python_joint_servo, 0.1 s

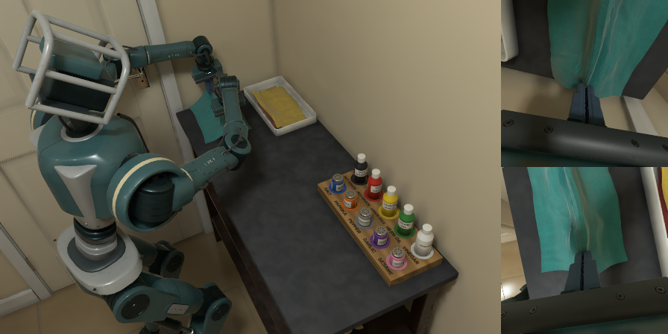R joints 69 -10 -67 50 -116 71 -17, 557 154 873, 15 39 -91, 94 -34 1, 2. L joints 88 33 -100 53 -94 79 -88, 623 332 879, 8 13 -99, -94 33 -3, 2. Torso joints 370. Base. Camera -214 -956 1897, 44 58 -69, 73 -68 -11
right.servo_j([1.206, -0.169, -1.174, 0.873, -2.029, 1.248, -0.299])
right.gripper.move(0.002)
left.servo_j([1.536, 0.581, -1.740, 0.920, -1.636, 1.371, -1.543])
left.gripper.move(0.002)
torso.move(0.370)
base.move(0.000, 0.000, 0.000)

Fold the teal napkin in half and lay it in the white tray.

right.servo_j([1.231, -0.147, -1.158, 0.957, -2.068, 1.297, -0.252])
right.gripper.move(0.000)
left.servo_j([1.581, 0.626, -1.726, 1.006, -1.641, 1.379, -1.504])
left.gripper.move(0.000)
